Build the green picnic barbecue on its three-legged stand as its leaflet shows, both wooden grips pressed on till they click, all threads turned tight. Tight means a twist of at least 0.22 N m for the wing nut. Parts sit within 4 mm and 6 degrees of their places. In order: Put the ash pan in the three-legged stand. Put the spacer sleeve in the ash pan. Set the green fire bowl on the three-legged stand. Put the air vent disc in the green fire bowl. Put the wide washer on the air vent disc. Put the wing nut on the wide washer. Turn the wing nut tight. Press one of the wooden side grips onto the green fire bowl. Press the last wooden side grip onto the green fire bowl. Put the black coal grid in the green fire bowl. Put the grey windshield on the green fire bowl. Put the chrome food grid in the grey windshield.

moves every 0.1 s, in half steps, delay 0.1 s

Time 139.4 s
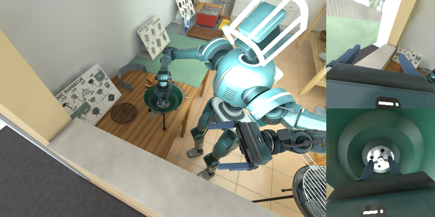C552 R502697418501600501580499560041e511655491 L537603298400507496496499600110e667603298

R500498496498566502500
R500498496498524502510
R500498496498504502508
hold
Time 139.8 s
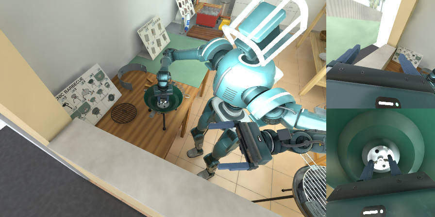C552 R502697418501600501599499515042e512657490 L537603298400507496496499600110e667603298

hold
R500502502500492502500
R500502502500456500500
R500500500500416500500
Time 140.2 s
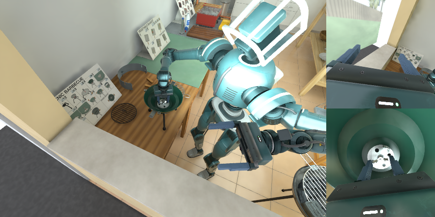C552 R502697417500600500599500516049e512657490 L537603297400507496496499600110e667603298

R498498500500396500500
R500500500500392500500
R500500500502394500500
R500500500502394500500
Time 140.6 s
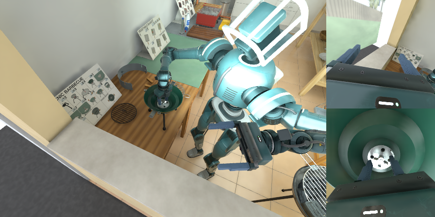C552 R502697417500600499566500575049e511655491 L537603297400507496496499600110e667603298

R500500500500392500500
R500500500500392500500
R500500500500392500500
R500500500502392500500
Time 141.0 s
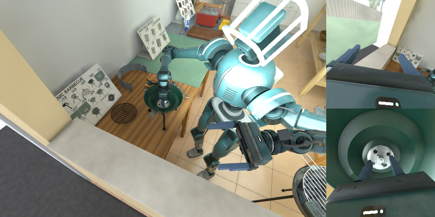C552 R502697417500600500494500600049e511653492 L537603297400507496496499600110e667603298

R500500500502392500500
R500498500500392500500e496480504
R500500500500394500500
R500500500500394500500
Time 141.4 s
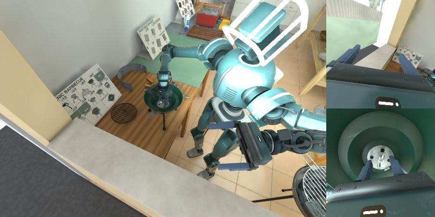C552 R502697417500600500425500566049e510650492 L537603297400507496496499600110e667603298

R500500500502392500500
R500500500502400500500
R500500500500436500500
hold
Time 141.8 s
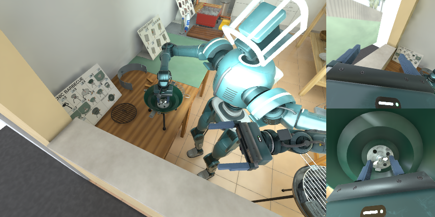C552 R502697417500600500400500496049e509648492 L537603297400507496496499600110e667603298

hold
hold
R500500500500500500482
hold
hold
